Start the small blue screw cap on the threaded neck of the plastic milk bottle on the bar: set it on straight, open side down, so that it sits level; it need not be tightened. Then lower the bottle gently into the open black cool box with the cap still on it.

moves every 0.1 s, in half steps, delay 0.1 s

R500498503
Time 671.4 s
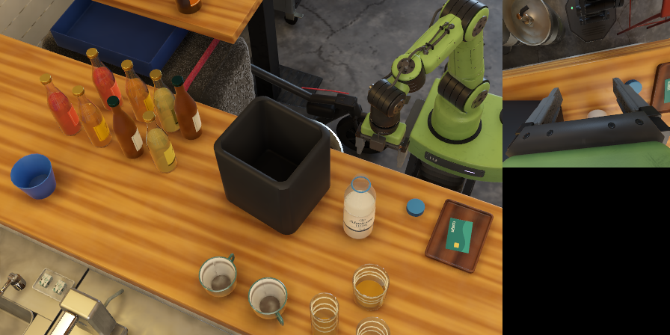C557 R551858483500600500589500455094e597785527

R505496497497484502500
R514494485490460507495
R521492475486434515500
R526488467485416523491
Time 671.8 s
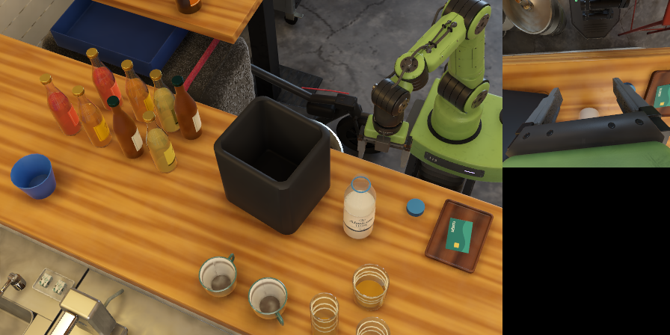C557 R552857481497600495596502473092e599785528

R528486463488408528500
R528486463493408535497
R528490463499410540500
R526492464505412545497
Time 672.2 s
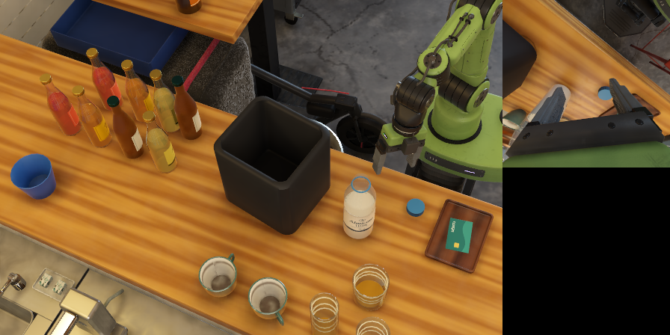C557 R559855472480596480585527545082e608783534

R526494464512414548500
R525500465520416549497
R524506468527420552500
R524514468533424553497
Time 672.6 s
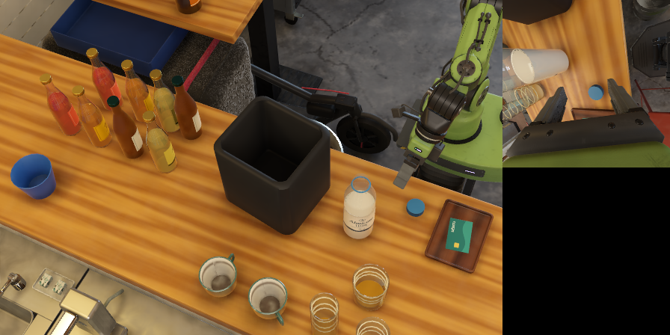C557 R564856464461588474531539587076e612783535

R525522470540428553500
R524528471544432552500
R518528477540446543500
R513524484533462533500
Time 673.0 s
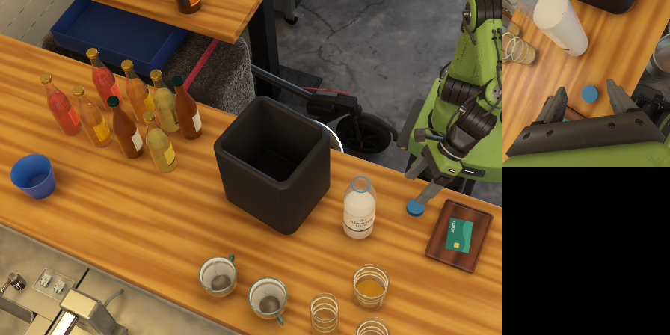C557 R569860458445579475479516596073e610784528

R507516493521478519500
hold
hold
hold
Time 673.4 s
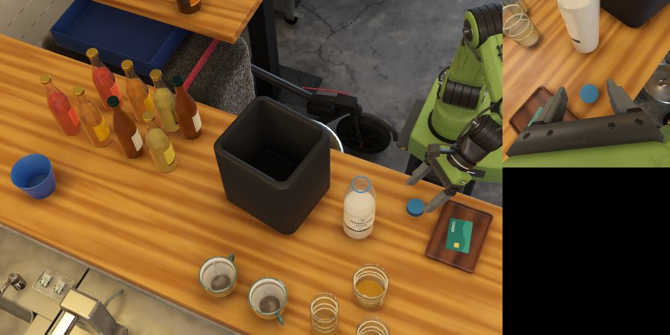C557 R570863456439575477465500594073e609785520

R500498503500500500500
R498502501500500500493
R493516500
R487530499500500500488
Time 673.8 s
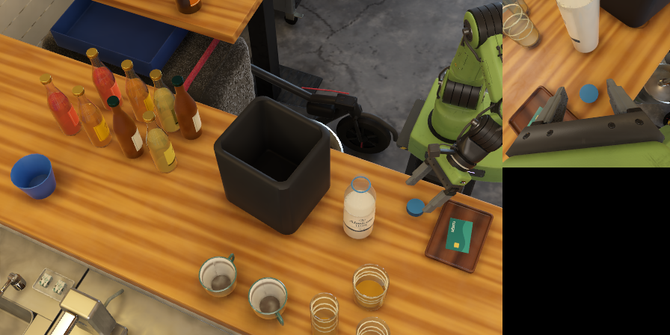C557 R570865456438575477465500594073e608786519

R486540500
R488542501500500500494
R494536502
R498524504
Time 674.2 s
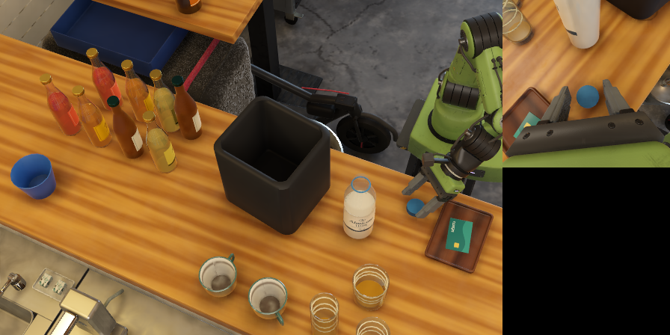C557 R568873456438575477465500594060e606787514

R501512504
hold
R500498503
R500498503499500498470
hold
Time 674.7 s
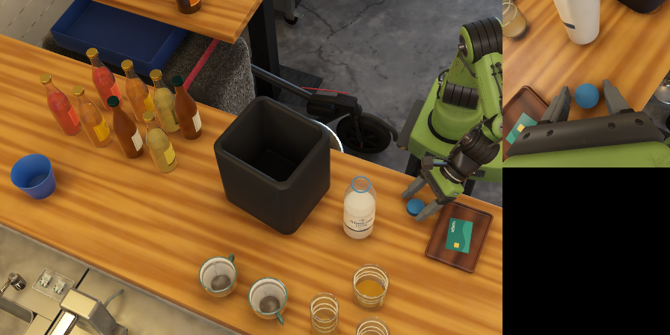C557 R568875456438575477465500594060e605788511

hold
hold
hold
hold
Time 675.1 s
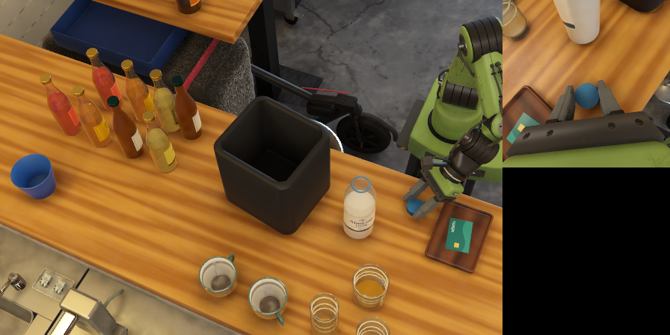C557 R568875456439576477465500594043e605788512

hold
hold
hold
hold
R496496505
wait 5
Re518498502
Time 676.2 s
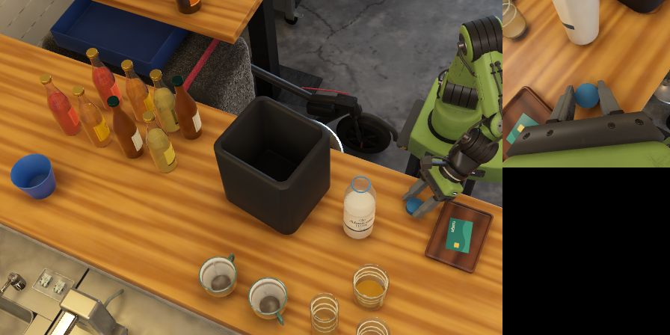C557 R568875456439576477465500594043e605788512

Re530498504
Re530498504
Re524498503
Re523498501
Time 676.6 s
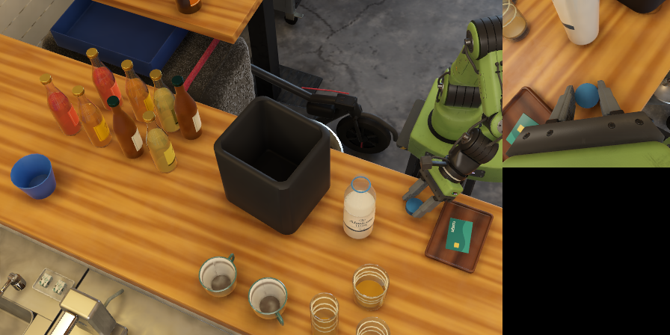C557 R568875456439576477465500594043e610787513

Re523500501
Re523500501
Re523502501
Re523502501
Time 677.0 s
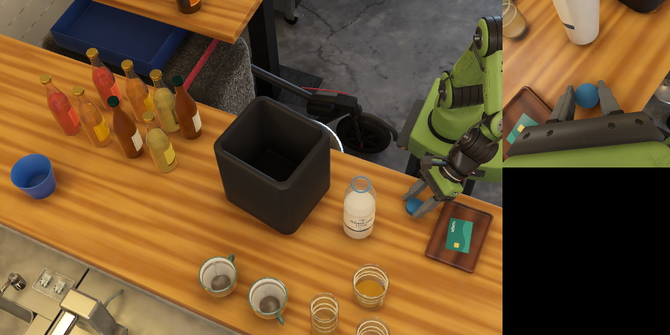C557 R568875456439576477465500594043e614787513

Re524502500
Re526502499
Re528502498
Re528504498
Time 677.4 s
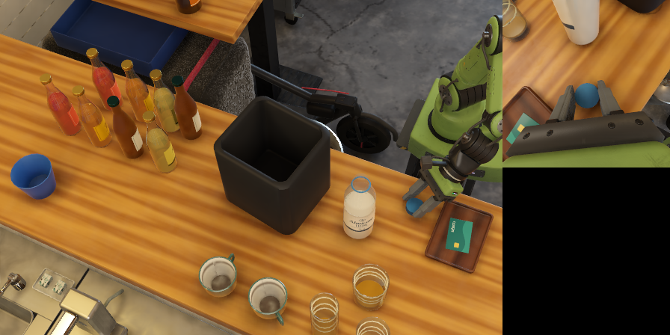C557 R568875456439576477465500594043e620788513

Re530506498
Re535508497
Re538510495
Re541512493
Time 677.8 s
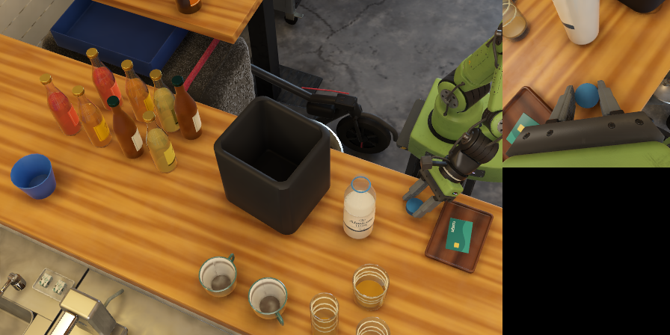C557 R568875456439576477465500594043e626789512

Re545516490
Re550520487
Re553524485
Re553530482
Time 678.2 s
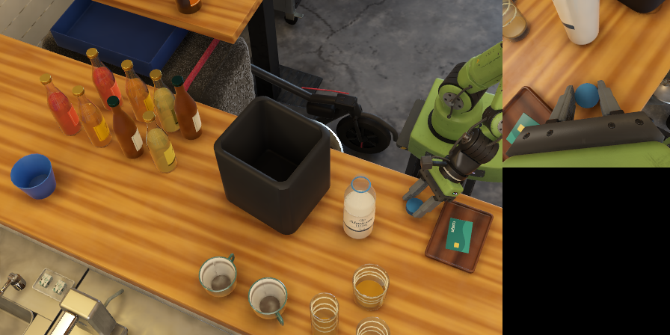C557 R568875456439576477465500594043e636792511

Re554534479
Re553540475
R498492504e548538474
R498474504500500500500e527518496
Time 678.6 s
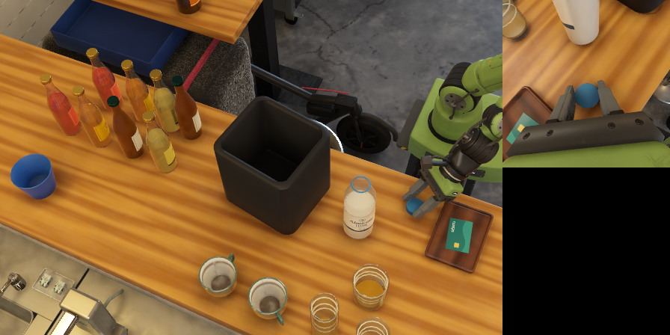C557 R568875456439576477465500594043e647799506

R497450502
R492426503500498500500
R487408499500496500500
R478400496500494500500
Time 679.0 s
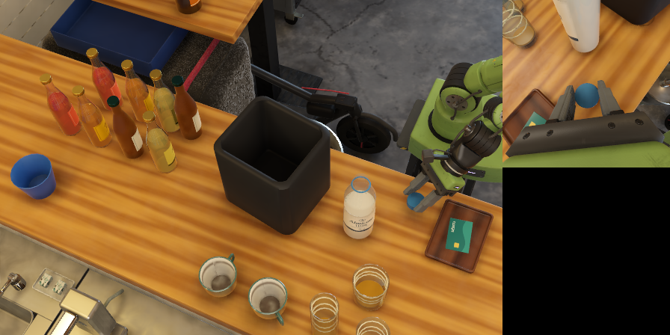C557 R567866456439575476464500593043e649799509

R469402490500492500500
R461404486500488500500
R455406485500486500500
R454406486500486500500
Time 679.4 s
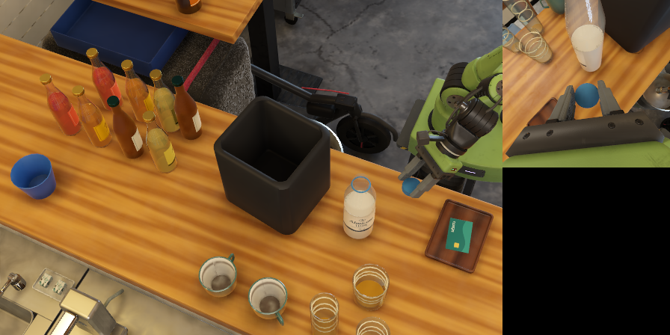C557 R562845453441576473458500591043e642793515

R456410487500486500500
R463426489498486501500
R471444491498490501500
R485468496
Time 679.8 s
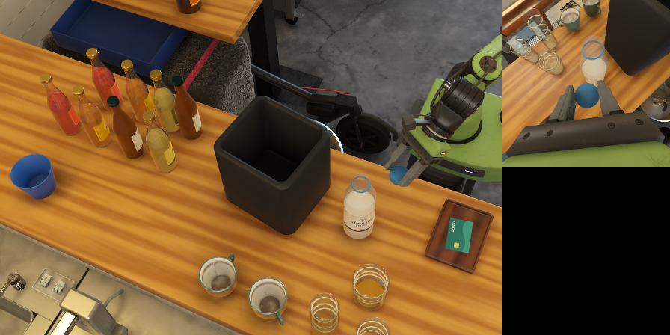C557 R553827450444576467449500586043e630789516

hold
R500498503
R500498503
hold
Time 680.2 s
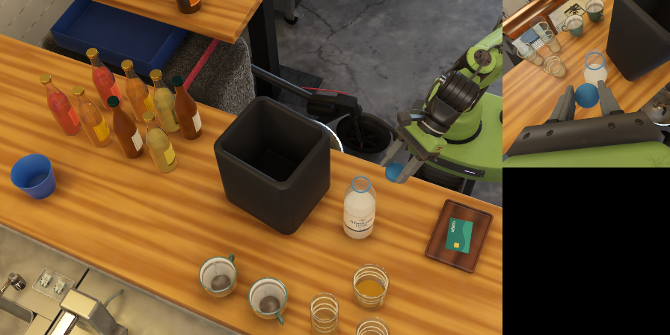C557 R551824449444575466447500585043e628788516

R498496504
R498488504e500488500
R498472504e500472500
R500460503e500460500
R500462503e502460499
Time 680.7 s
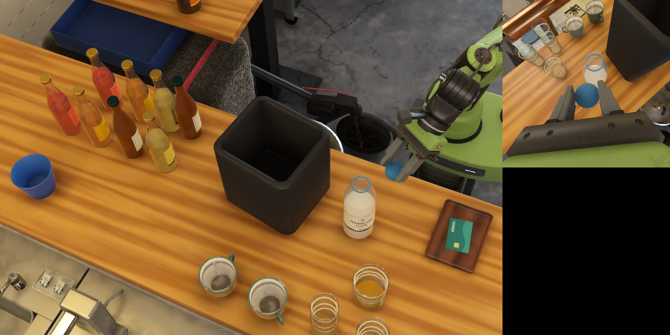C557 R551821449444575466447500585043e627786516

R500476503e502472499
Re502488499
hold
hold
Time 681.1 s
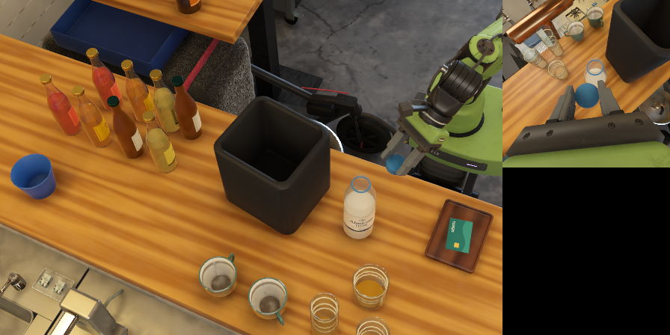C557 R551816449444576466447500585043e627779516

hold
hold
R481496501
R460496496
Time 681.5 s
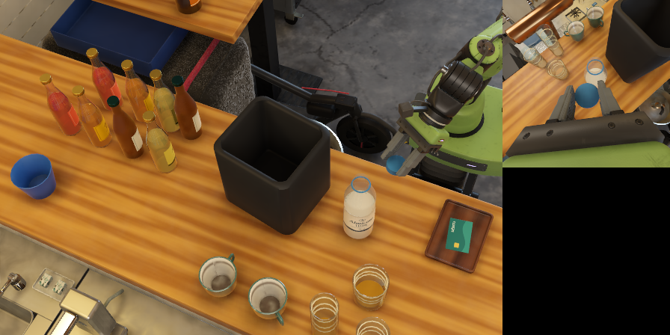C557 R551816449444575466447500585043e627780516

R440498491
R429498489
R431500490
R440504491
